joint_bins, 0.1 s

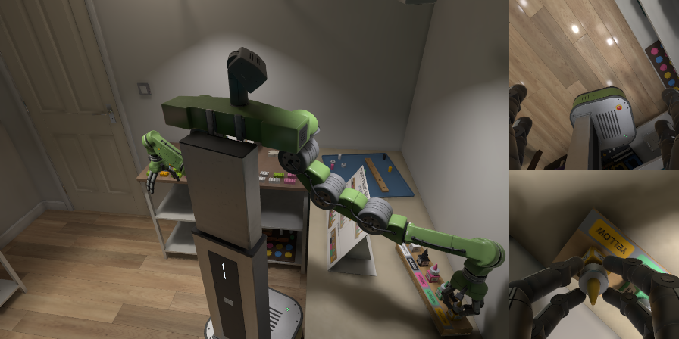R joints 93 45 19 32 140 118 -25, 45 -790 98, 0 0 -100, 32 95 0, 17, tips 18 -17 146, 18 16 146, -18 16 146, -18 -17 146. L joints 91 -36 89 64 70 -159 142, 76 543 162, 0 0 -100, 95 -30 0, 126, tips 18 74 147, 18 -74 147, -18 -74 147, -18 74 147. Torso joints 709. Base. Camera -804 -566 1061, 72 45 -54, 50 -86 -5

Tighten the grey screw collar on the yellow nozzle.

128 130 126 127 129 126 129 21 128 129 128 128 127 128 128 128 128 128 129 128 128 128 128 128 128 128 128 255 128 128 128 128 128 128 128 128 128 128 128 128 128 128 128 128
